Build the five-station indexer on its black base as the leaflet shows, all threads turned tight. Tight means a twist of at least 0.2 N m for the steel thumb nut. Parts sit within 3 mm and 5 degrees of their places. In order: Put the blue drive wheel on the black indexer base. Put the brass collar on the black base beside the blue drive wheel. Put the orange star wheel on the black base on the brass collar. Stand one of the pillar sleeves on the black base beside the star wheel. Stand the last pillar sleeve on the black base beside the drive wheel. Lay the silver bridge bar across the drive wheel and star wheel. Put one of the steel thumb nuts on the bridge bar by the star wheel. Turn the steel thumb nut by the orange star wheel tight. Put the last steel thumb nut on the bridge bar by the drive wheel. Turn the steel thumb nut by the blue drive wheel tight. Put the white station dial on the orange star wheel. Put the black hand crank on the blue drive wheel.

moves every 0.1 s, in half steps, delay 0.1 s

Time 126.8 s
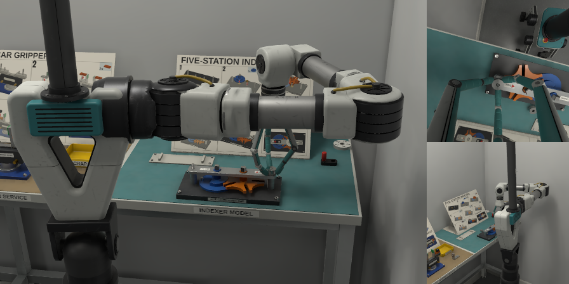C525 R535673572500600500409500542021t500484699i515508699m486509699e571600492

R496496498500514500500i472486488m528480486
R496496498500520500500t500524491i470485487m529479485
R496496498500522500500t500525490i469485486m530478484
R497496496502524501500t500526489i467484485m531477483
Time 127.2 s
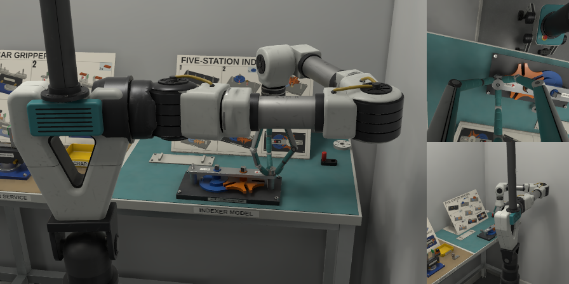C525 R535673572500600500413500549020t500484698i515507699m487509699e571599492

R497496496502524501500t500527489i466484484m532475483
R497496496500524500500t500528489i464484483m532474482
R495496497500524500500i463485482m532472481e500506496
R495496497500526500500
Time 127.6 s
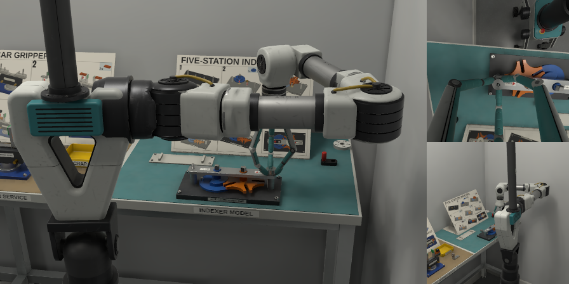C525 R535673572500600500420500559020t500484698i516506698m488510699e571599491

R495496497500526500500i462486483
R495496497500526500500i461488483m530470482
R495496497500524500500
R495496497500526500500i461489483m529469482
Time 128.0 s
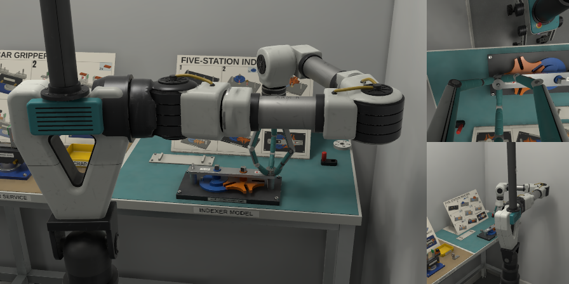C525 R535673572500600500427500568020t500484698i516506698m488511699e571600491

R495496497500526500500
R496496498500526500500i461490483m528468481
R496496498500526500500
R496496498500526500500t500527489i461491483m528466481
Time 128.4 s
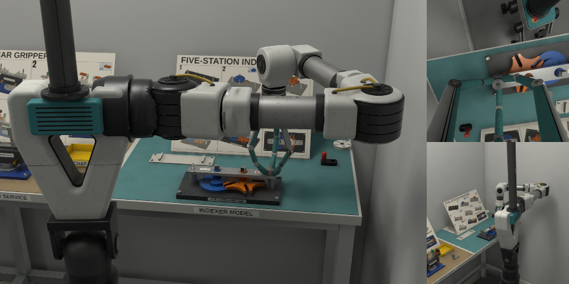C525 R535673572500600500436500577020t500484698i516506698m488511699e571600491

R495496497500524500500t500521492i470493488m525480487
R495496497500518500500t500507498i489498497m508491497
Rt500499500i500501500m499500500
Rt500499500i501501500m498499500
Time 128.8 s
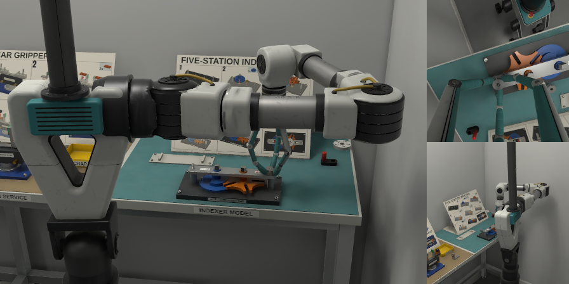C525 R535673572500600500445500584022t500483698i517505699m488512699e571600491

Rt500499500i501502500m498499500
Rt500499500i502502500m498499500
Rt500495500i504503500m494501500
Rt500494500i503504500m493501499
